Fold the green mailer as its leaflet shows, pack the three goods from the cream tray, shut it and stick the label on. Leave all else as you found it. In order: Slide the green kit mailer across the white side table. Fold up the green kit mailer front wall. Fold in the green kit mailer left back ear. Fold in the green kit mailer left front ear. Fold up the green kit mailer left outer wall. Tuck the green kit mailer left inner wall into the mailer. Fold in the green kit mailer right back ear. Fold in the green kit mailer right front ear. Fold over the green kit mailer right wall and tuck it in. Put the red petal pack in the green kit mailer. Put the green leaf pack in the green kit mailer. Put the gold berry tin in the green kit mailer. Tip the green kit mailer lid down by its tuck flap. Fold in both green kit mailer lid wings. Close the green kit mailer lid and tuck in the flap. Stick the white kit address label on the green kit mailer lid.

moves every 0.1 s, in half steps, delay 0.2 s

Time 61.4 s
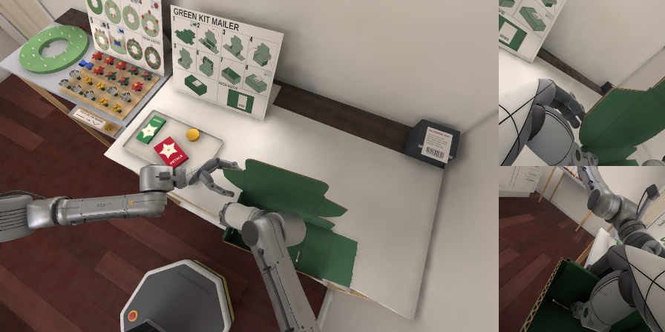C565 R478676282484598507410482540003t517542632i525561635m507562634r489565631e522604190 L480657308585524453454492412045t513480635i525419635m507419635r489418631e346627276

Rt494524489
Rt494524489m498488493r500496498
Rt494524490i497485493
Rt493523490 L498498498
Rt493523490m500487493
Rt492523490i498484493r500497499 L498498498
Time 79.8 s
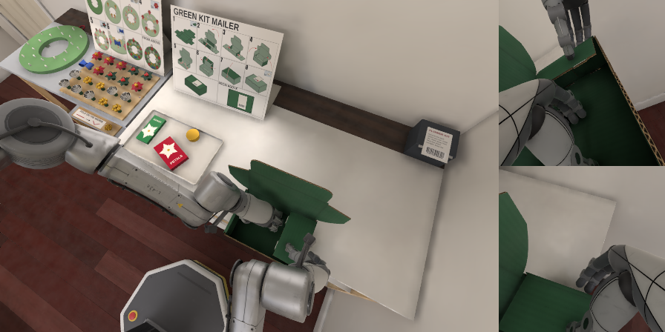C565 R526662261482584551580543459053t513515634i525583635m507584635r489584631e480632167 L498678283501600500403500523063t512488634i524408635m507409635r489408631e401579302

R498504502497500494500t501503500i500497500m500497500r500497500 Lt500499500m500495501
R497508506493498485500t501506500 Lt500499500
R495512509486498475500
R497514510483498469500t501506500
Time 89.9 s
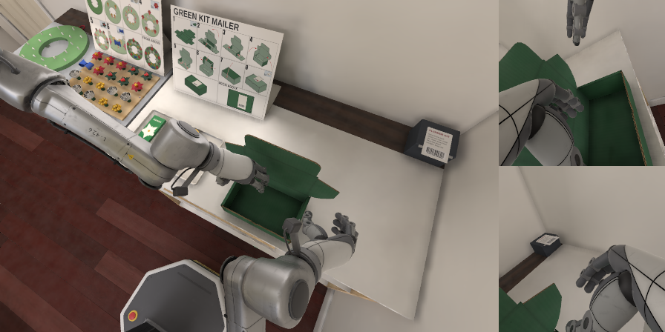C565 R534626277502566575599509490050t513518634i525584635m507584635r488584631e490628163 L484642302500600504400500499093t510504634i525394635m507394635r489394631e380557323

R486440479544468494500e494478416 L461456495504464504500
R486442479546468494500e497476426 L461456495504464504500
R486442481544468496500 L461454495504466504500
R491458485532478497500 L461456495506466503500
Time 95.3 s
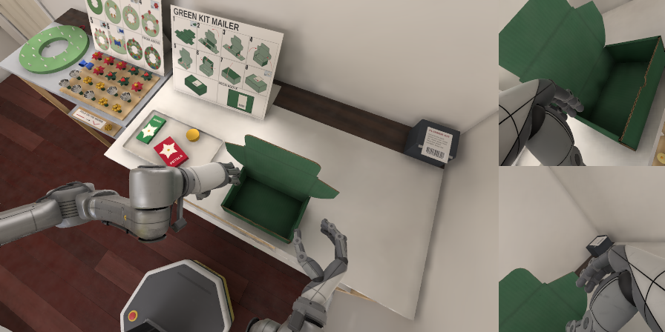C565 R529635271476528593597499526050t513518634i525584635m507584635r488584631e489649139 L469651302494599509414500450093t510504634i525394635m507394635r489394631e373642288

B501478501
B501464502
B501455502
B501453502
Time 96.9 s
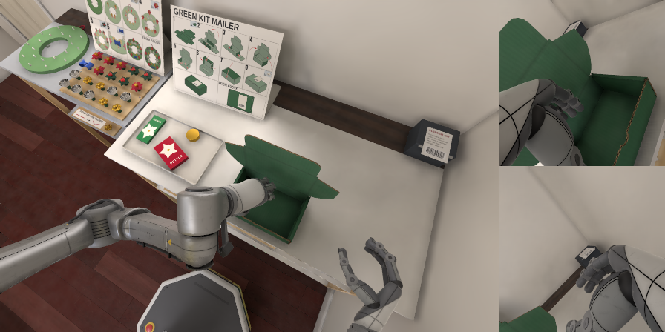C565 R553635261475528593596499527050t513518634i525584635m507584635r488584631e514649128 L493651291494599509414499449093t510504634i525394635m507394635r489394631e397642276

L473496514500516500500e463488532
L449494531502530500500e428482551
L436492542502536500500
L434494542500538500500
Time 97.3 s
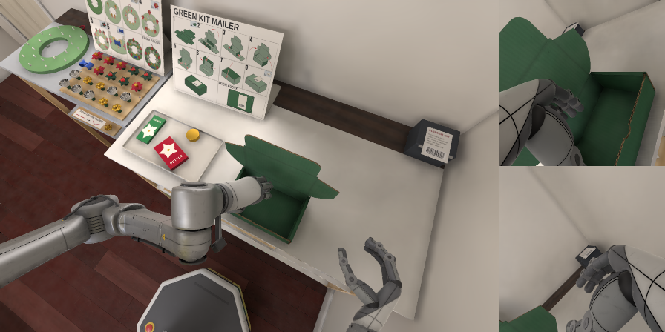C565 R553635261475527593596500527050t513518634i525584635m507584635r488584631e514649128 L489651293494599510410499455093t510504634i525394635m507394635r489394631e394641279

L435494540500538498500
L437492540500536498500
L437492540500536500500
L435492540500536500500
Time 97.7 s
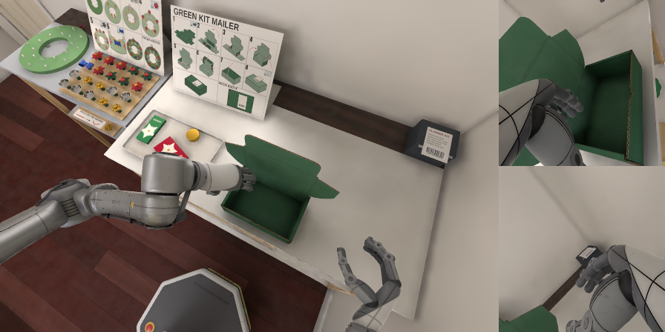C565 R552635261475528593596499527050t513518634i525584635m507584635r488584631e514649128 L476650302498599512402500482093t510504634i525394635m507394635r489394631e376638288

L436492542500536500500
L436492542500536500500
L438494542500536500500
L439494540500534500500
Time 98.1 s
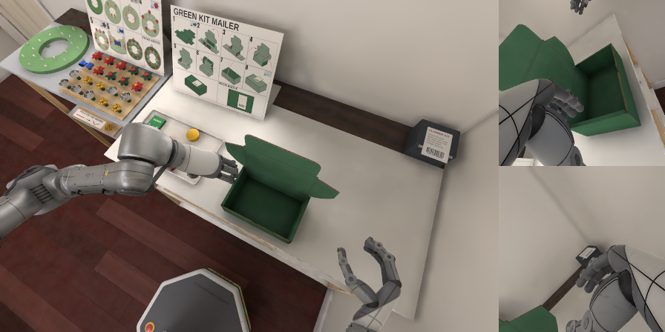C565 R552635261475528593596499527050t513518634i525584635m507584635r488584631e514649128 L464649311501599513400500509093t510504634i525394635m507394635r489394631e360630295

L441494537500526500500
L445496535500516500500t500498500i500502500m500501500r500502500
L451500533t500497501r500503500
L455502530500498500500t500488501i500507501m500503500
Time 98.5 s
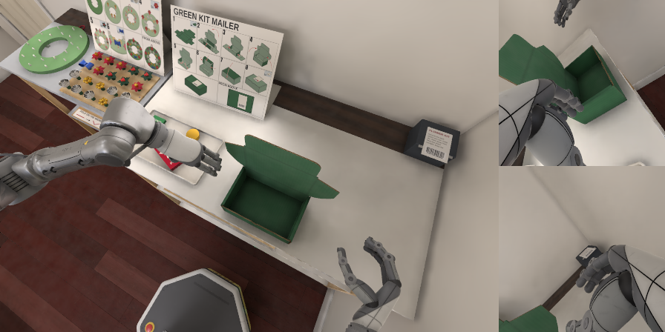C565 R552635261475528593596499527050t513518634i525584635m507584635r488584631e514649128 L450648321505599513405500531092t510503634i525395635m507394635r489394631e345620299

L458506526500488500500t500501500i500501500m499500500
L462508524500480500500t500494500i500504501m500502500
L466508521500472500500t499504499i500498500m500501500e478514480
L468510521500466502500e482520476
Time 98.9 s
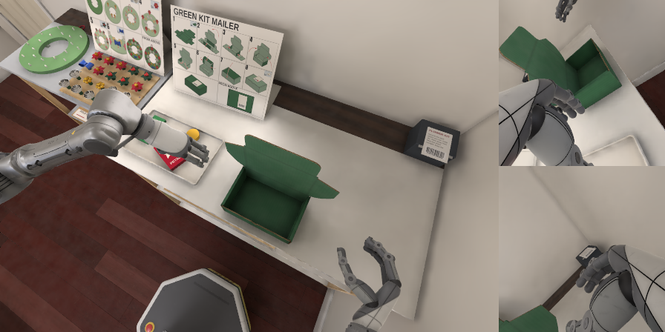C565 R552635261475528593596499527050t513518634i525584635m507584635r488584631e514649128 L442649326504599513403501526085t510498635i525399636m506396635r489396631e339619298

L470510521500464502500
L470510521502464500500
L470510521502464500500t500501500
L470510519500464500500
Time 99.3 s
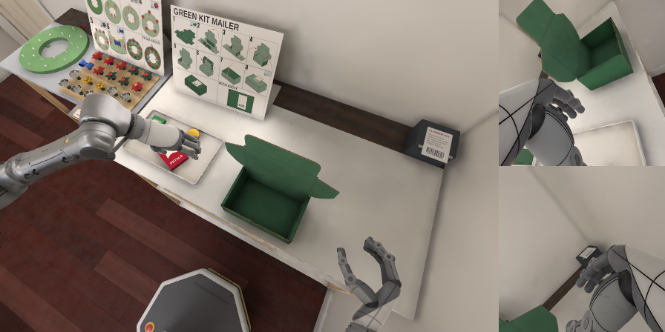C565 R552635261475528593596499527050t513518634i525584635m507584635r488584631e514648128 L436651331500599513400500502087t510500634i525398636m506397635r489396631e334622293

L470510519500464500500
L470512519502462500500
L472512519502462502500
L472510521502464502500
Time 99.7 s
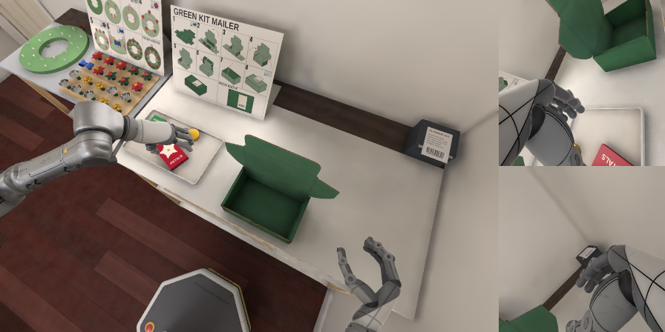C565 R552635261475528593596499527050t513518634i525584635m507584635r488584631e514648128 L429654336497599513403501474088t510501634i525397636m506397635r489396631e331626288

L470510521500464500500
L470512521500464500500
L470510521502464502500
L472510519502466502500
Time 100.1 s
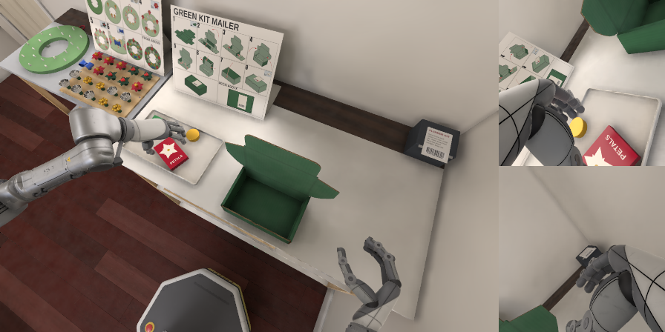C565 R552635261475528593596499527050t513518634i525584635m507584635r488584631e514648128 L423656341494599511414500449088t510501634i525397636m506397635r489396631e330630284

L483506510500478502500
hold
L498498498502500500500
hold
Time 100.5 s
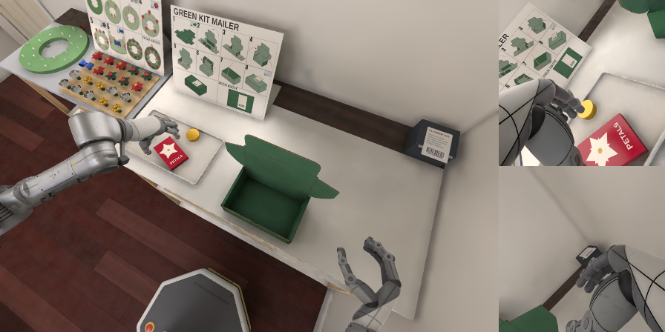C565 R552635261475528593596499527050t513518634i525584635m507584635r488584631e514649128 L418658344491599510426500433088t510501634i525397636m506397635r489396631e331634281

hold
hold
hold
L502498500
L504498500
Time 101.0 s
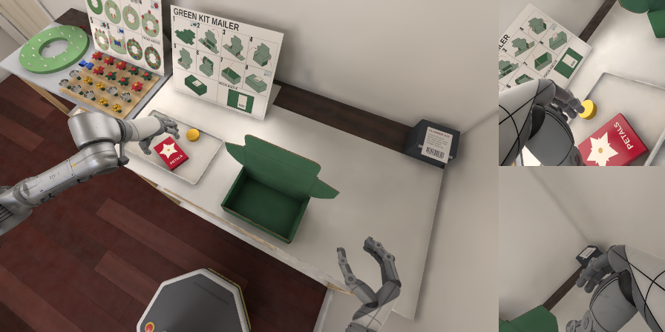C565 R552635261475528593596499527050t513518634i525584635m507584635r488584631e514649128 L418658344491599511426501433088t510501634i525397636m506397635r489396631e331634280

hold
hold
hold
L500532498
L502566498
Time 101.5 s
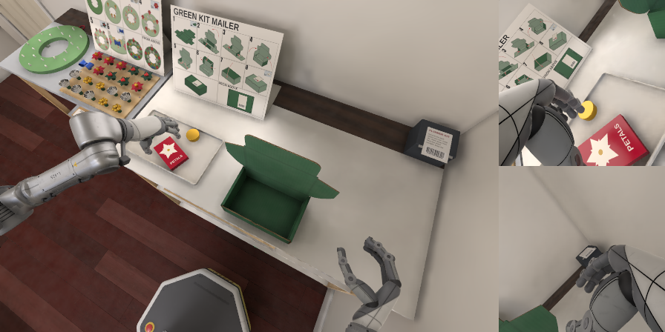C565 R552635261475528593596499527050t513518634i525584635m507584635r488584631e514649128 L418658345491599511426500433088t510501634i525397636m506397635r489396631e331634281

L502570498500502500500
L502554498
L500544498
L498538498
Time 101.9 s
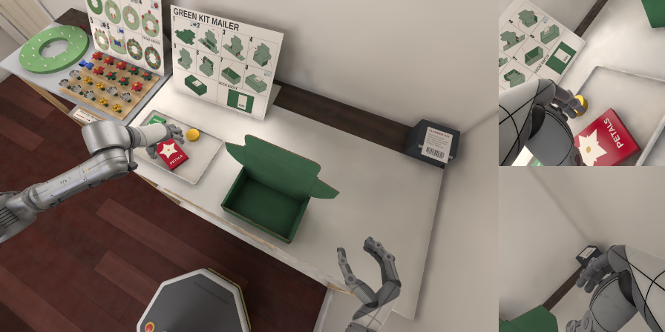C565 R552635261475528593596499527050t513518634i525584635m507584635r488584631e514649128 L419669345491599510425500433088t510501634i525397636m506397635r489396631e332638277

L498522498
hold
hold
Lt500499500m500501500r500502500
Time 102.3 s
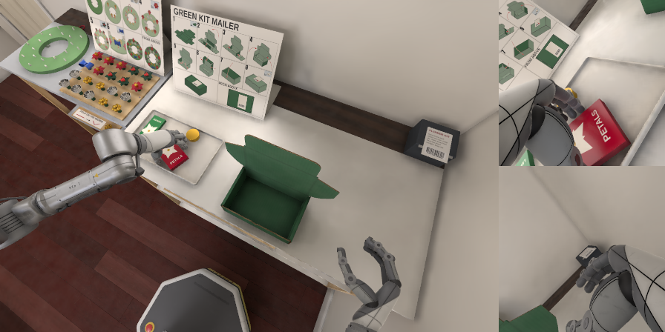C565 R552635261475528593596499527050t513518634i525584635m507584635r488584631e514649128 L419677345491599510425500434088t510501634i525397636m506397635r489396631e333640274

Lt501496500i500503500m500505500r500505500
Lt501492500i500507500m500508500r500508500
Lt502490500i500509500m500510500r500510500
Lt502490500i500510500m500505500r500505500
Lt500501500i500498500m500500499r500503500
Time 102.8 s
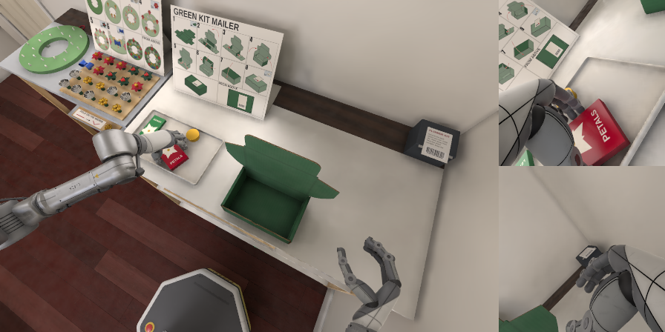C565 R552635261475528593596499527050t513518634i525584635m507584635r488584631e514649128 L419677344491599511425500434079t511497634i524400636m506402635r489402631e333640274

Lt500493500i501500500m500502499r500501500
Lt500484500i500504500m500504500r500502500
Lt501479499i500509500m500506500
Lt500481499i499510500m500507500r500503500
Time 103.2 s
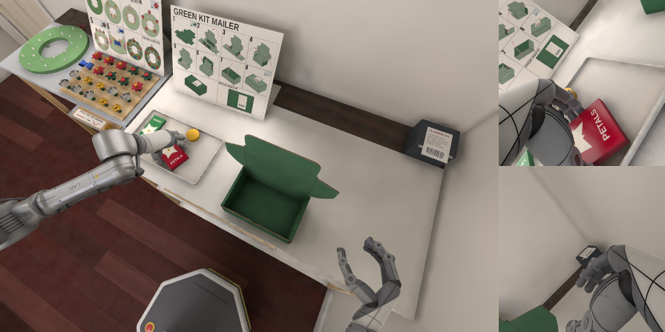C565 R552635261475528593596499527050t513518634i525584635m507584635r488584631e514649128 L419677344491599511425500434072t511493634i525404636m506405635r489406631e333640274

Lt501480498i499511500m500509499
Lt500480498r500504500
Lt500480498
L500496498t500481498
L500480496t500481498
L501458494t500480498
L503436488t500480498
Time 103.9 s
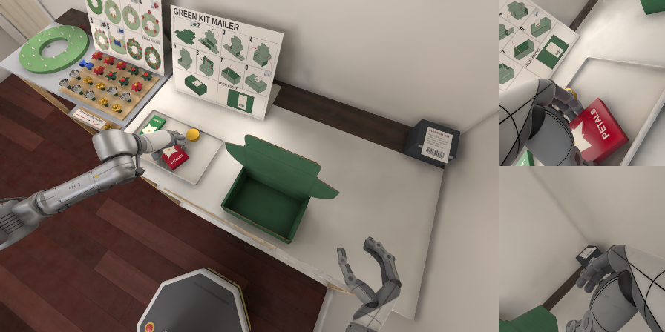C565 R552635261475528593596499527050t513518634i525584635m507584635r488584631e514649128 L419677344491599510425500434069t512491634i525405636m506406635r489406631e333640274

L507426483500504500500t500480498
L514438479500514500500t500480498
L520458476500524500500t500480498
L524476476500532500500t500480498
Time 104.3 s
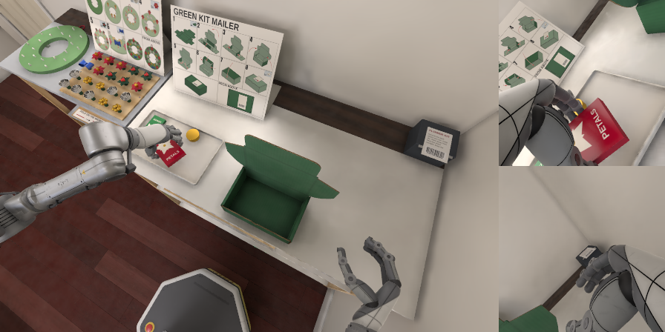C565 R552635261475528593596499527050t513518634i525584635m507584635r488584631e514649128 L421662341492599511422501437069t512491634i525406636m506406635r489406631e331636278

L526484478498536500500t500480498
L528488475498538500500t500480498
L528488475500540500500t500480498
L528488475500538500500t499480498
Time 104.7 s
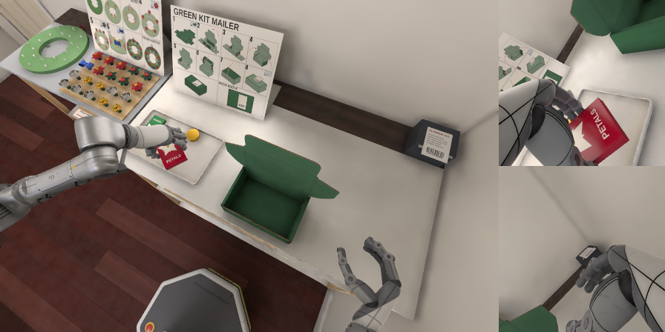C565 R552635261475528593596499527050t513518634i525584635m507584635r488584631e514649128 L426659337494599512411500455069t512491634i525406636m506406635r489406631e331632282

L528488475500538498500t499480498
L526488476500538498500t499480498
L526488476500538500500t499480498
L528490475498538500500t499480498
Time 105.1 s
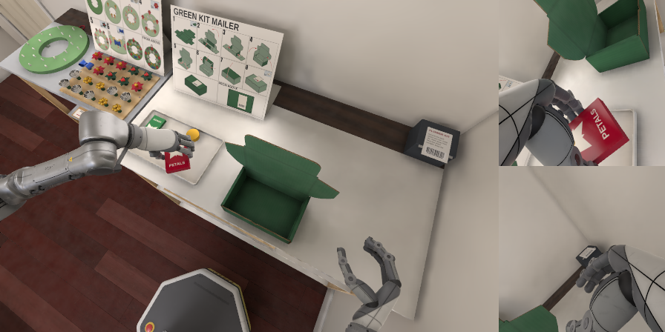C565 R552635261475528593596499527050t513518634i525584635m507584635r488584631e514649128 L432657332498599514402500483069t512491634i525406636m506406635r489406631e331627287

L528488475498538498500t499480498
L528488475498538498500t499480498
L528488475500538500500t499480498e526488524
L530488475500538500500t499480498
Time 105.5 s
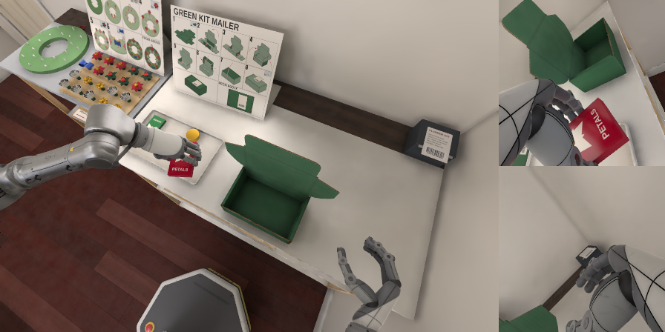C565 R552635261475528593596499527050t513518634i525584635m507584635r488584631e514649128 L438655326501599514401500511069t512491634i525406636m506406635r489406631e333622292

L536490473500536500500t499480498
L547492470500528500500t499480498
L565492464498522498500t499480498
L585494458498514500500t498480498
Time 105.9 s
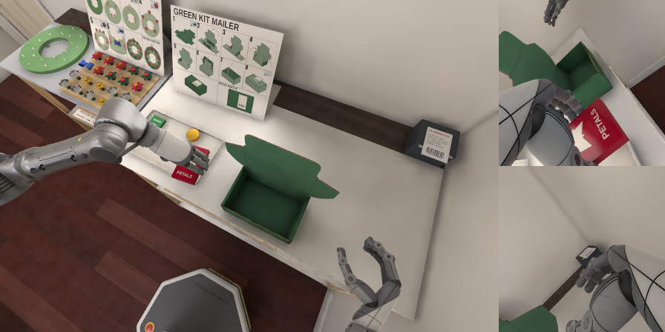C565 R552635261475528593596499527050t513518634i525584635m507584635r488584631e514649128 L446653321505599514407500537069t512491634i525406636m506406635r489406631e339620297

L600496453500506500500t498480498
L610498448t498480498
L614498445t498480498
L614498445t498480498
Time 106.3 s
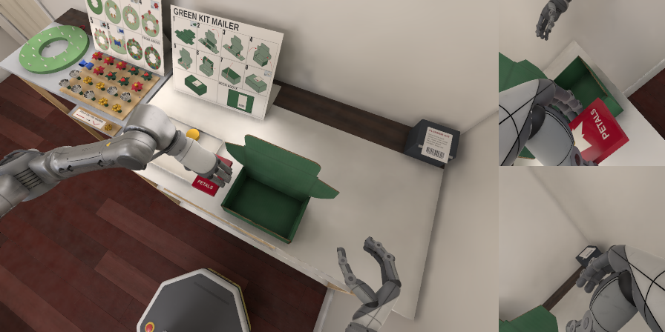C565 R552635261475528593596499526050t513518634i525584635m507584635r488584631e514649128 L465653312506599512411500545069t512491634i525406636m506406635r489406631e355621301

L614498445t498480498
L614498445t498480498
L612500448t498480498
L593512457t498480498
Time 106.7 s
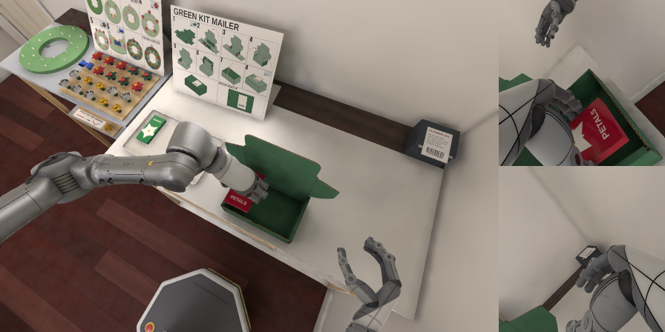C565 R552635261475528593596499526050t513518634i525584635m507584635r488584631e514649128 L490653300505599512411499545069t512491634i525406636m506406635r489406631e379623300

L566530470t498480498
L533552487t498480498
L510566499t498480498
L498572504t498480498
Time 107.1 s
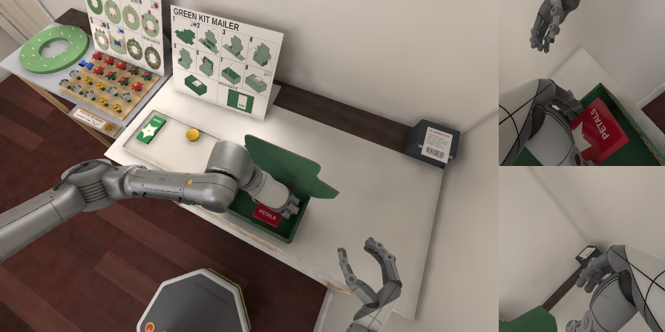C565 R553635261475528593596499527050t513518634i525584635m507584635r488584631e514649128 L509659292505599512411499545069t512491634i525406636m506406635r489406631e399624294

L496568504t497480498
L496556502t497480498
L496542498t497480498
L498522498t497480498
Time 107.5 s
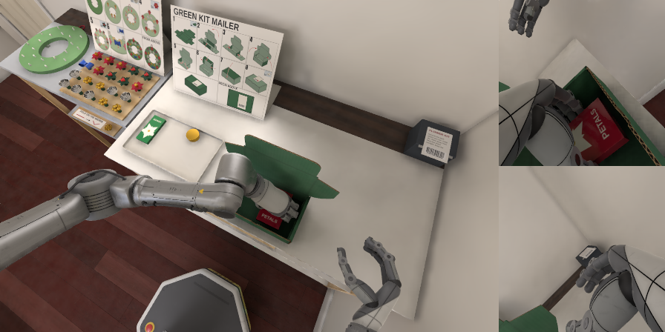C565 R552635261475528593596499527050t513518634i525584635m507584635r488584631e514649128 L509673292506599512411500545069t512491634i525406636m506406635r489406631e398628291

Lt497480498
Lt497480498
Lt497480498
Lt497480498
Lt497480498
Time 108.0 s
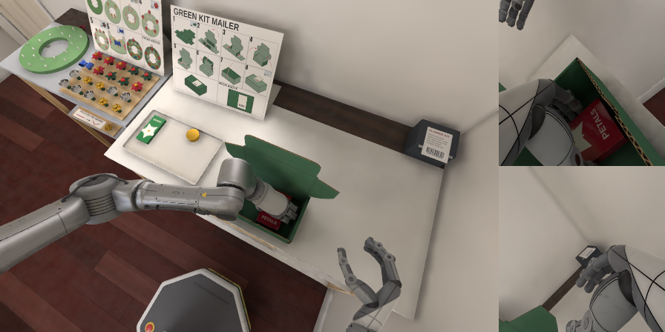C565 R553635261475528593596499527050t513518634i525584635m507584635r488584631e514649128 L509677292506599512411500545069t512491634i525406636m506406635r489406631e398631289

Lt497480498
L496496500t497480498
Lt497480498
L496498498t496480498
Lt496480498
Lt496480498
Lt498490500i500505500m500504500r500502500
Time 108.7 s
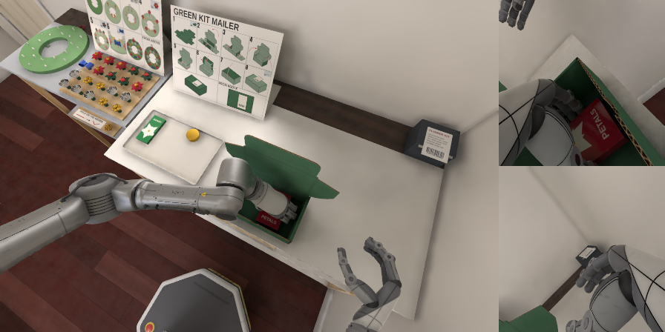C565 R553635261475528593596499527050t513518634i525584635m507584635r488584631e514649128 L509677292506599513411500545069t512491634i525406636m506406635r489406631e398631289

Lt500499500i500501500m500501500r500501500
Lt500501500i500499500m500499500r500499500
hold
Li500499500m500499500r500498500
Lt500500499i500498500m500499500r500498500
Lt499504500i500495500m500495500r500495500
Lt499507500i500493500m500493500r500494500
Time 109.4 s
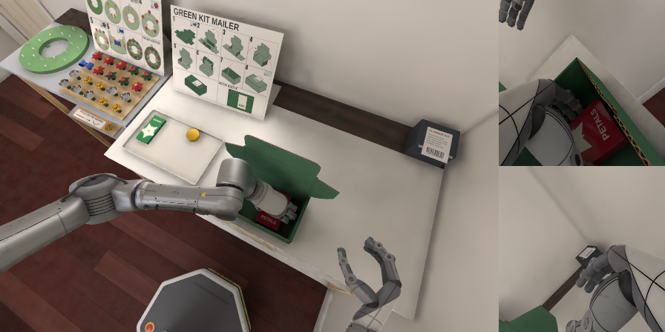C565 R553635261475528593596499527050t513518634i525584635m507584635r488584631e514649128 L509677292506599513411500545074t511494634i525404636m506404635r489404631e398631289

Li500496500m500496500
Lt500502500i500499500
L498474498i500502500
L496432498t500499500e505484514
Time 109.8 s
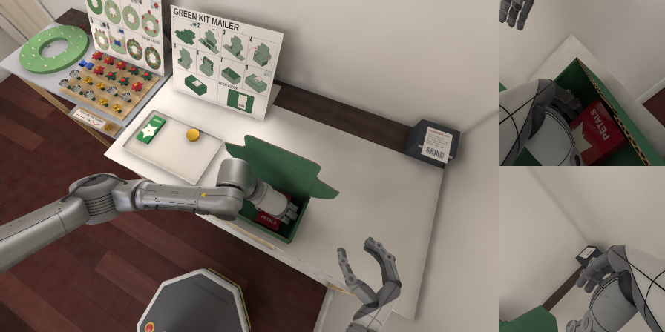C565 R553635261475528593596499527050t513518634i525584635m507584635r488584631e514649128 L509677292506599513411500545086t510500634i525397636m506398635r489398631e398631289

L494406499
L490400501
L469418511t501496500i500502500m500503500r500503500
L436450528498500502500t501495500i500503500m500505500r500505500
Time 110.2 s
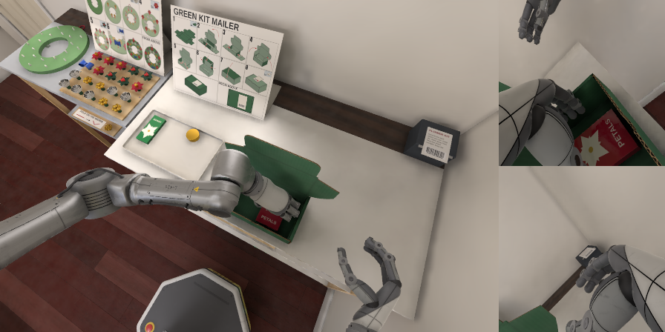C565 R553635261475528593596499527050t513518634i525584635m507584635r488584631e514649128 L508663292507599513411500545084t510499634i525399636m506398635r489398631e398628292

L407476543496500502500t501495500i500503500m500505500
L392492550494500503500t501495500i500503500m500505500r500505500
L386496553i500503500m500504500
L386496553496500502500i500503500
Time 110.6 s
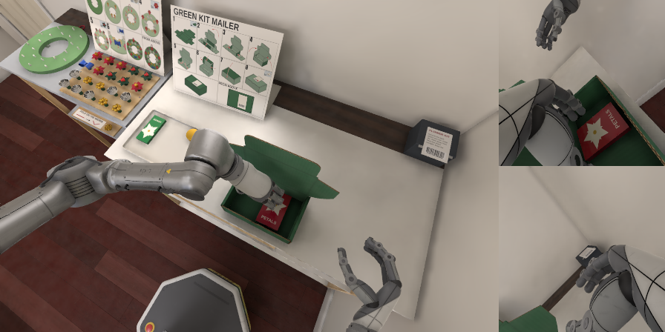C565 R553635261474528593596499527050t513518634i525584635m507584635r488584631e514649128 L494653299506599512411500545075t511494634i525402636m506403635r489403631e388624298

L388498552496500502500t500497500i500500499m500501500
L386498553496500502500t500492500i500503500m500502500
L386498555496500504500t500501500i500502500m500501500
L387500557494500505500
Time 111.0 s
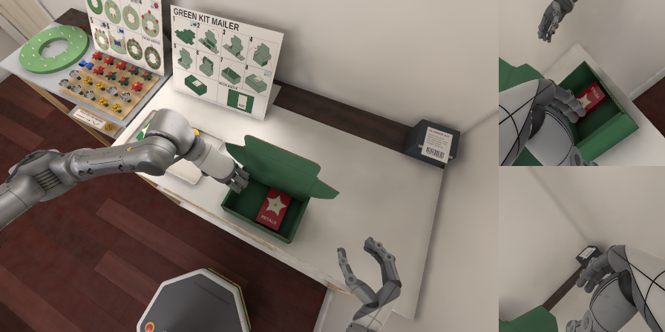C565 R553635261475528593596499527050t513518634i525584635m507584635r488584631e514649128 L471653310505599509411501545068t512490634i525405635m506407635r489406631e366622301

L391500558t499504500m500499500
L395502564496500502500e431478492
L400506567
L402508573
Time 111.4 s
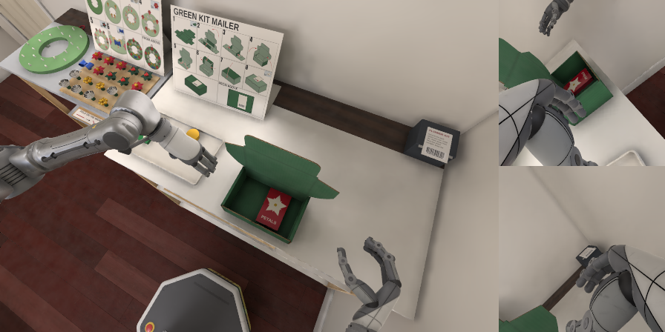C565 R552635261475528593596499527050t513518634i525584635m507584635r488584631e514649128 L448653323504600507411501545068t512491634i525407635m506407635r489406631e347617301

L405508577498500502500
L407508579
L409508577
L407508577500500502500
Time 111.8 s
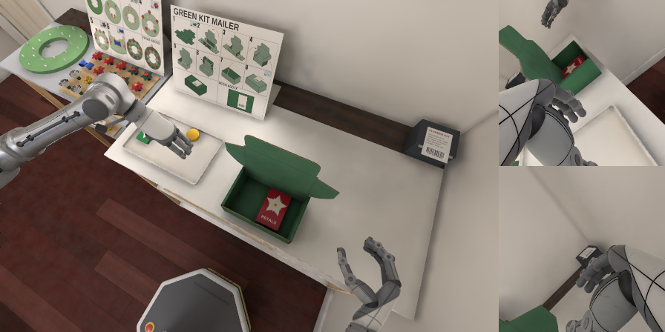C565 R552635261475528593596499527050t513518634i525584635m507584635r488584631e514649128 L425655341504600505411501545068t512491634i525407635m506407635r489406631e334611300

L409508577
L409508577500500502500
L409508577
L409508577498500502500
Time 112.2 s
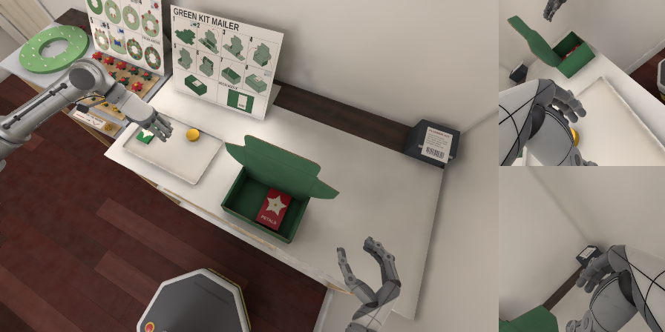C565 R552635261475528593596499527050t513518634i525584635m507584635r488584631e514649128 L405657359503600504411501545068t512491634i525407635m506407635r489406631e331606301

L431506559
L468502525
L492498503502500504500
hold
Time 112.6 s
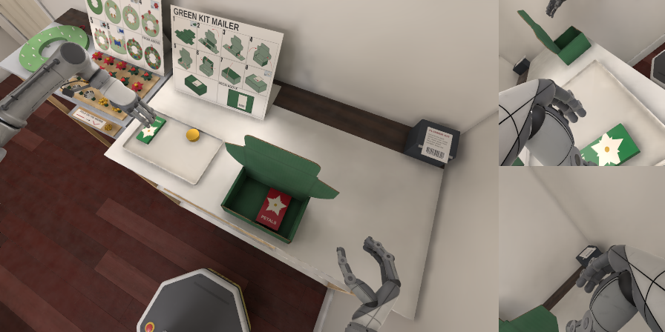C565 R552635261475528593596499527050t513518634i525584635m507584635r488584631e514649128 L391659371504600503411502545068t512491634i525407635m506407635r489406631e334603304

L502498496
hold
hold
L504500498
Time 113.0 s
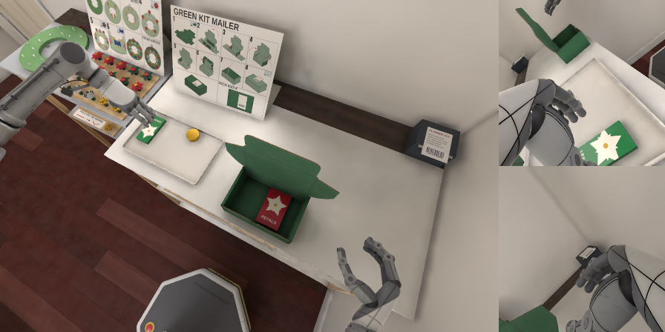C565 R552635261475528593596499527050t513518634i525584635m507584635r488584631e514649128 L391659371502600504411500545068t512491634i525407635m506407635r489406631e334603304

hold
hold
hold
L506528497
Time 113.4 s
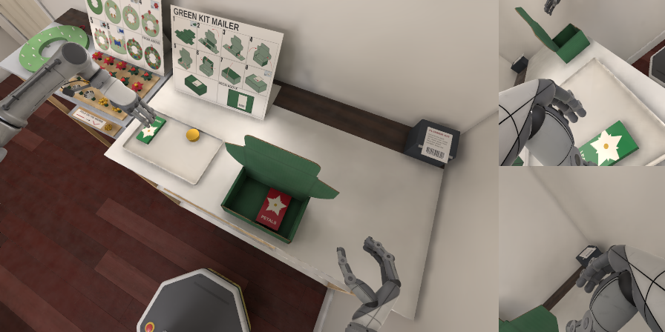C565 R552635261475528593596499527050t513518634i525584635m507584635r488584631e514649128 L391659371502600504411500545068t512491634i525407635m506407635r489406631e335603305

L510558495
L510566495
L506556497
L502548496
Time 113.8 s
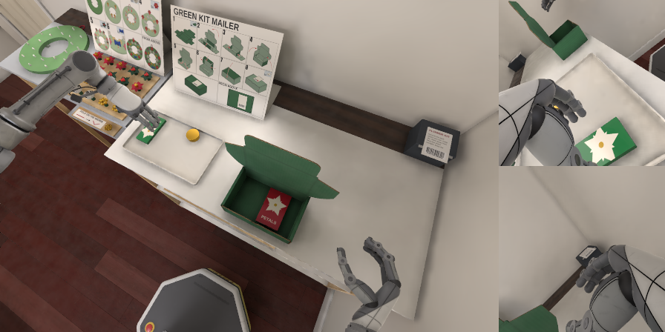C565 R552635261475528593596499527050t513518634i525584635m507584635r488584631e514649128 L393667371502600504411500545068t512491634i525407635m506407635r489406631e337606304

L500540496
L500522496
hold
L500502498
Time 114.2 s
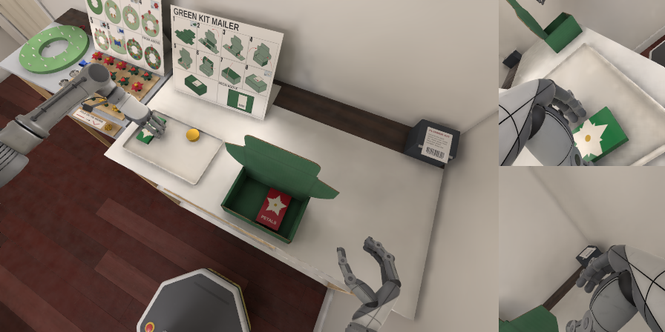C565 R552635261475528593596499527050t513518634i525584635m507584635r488584631e514649128 L393677370502600503411501545068t512491634i525407635m506407635r489406631e342610304

Lt500498500i500502500m500502500r500502500
Lt501494500i500505500m500505500r500505500
Lt501491500i500509500m500508500r500508500
Lt502489500i500512500m500510500r500510500
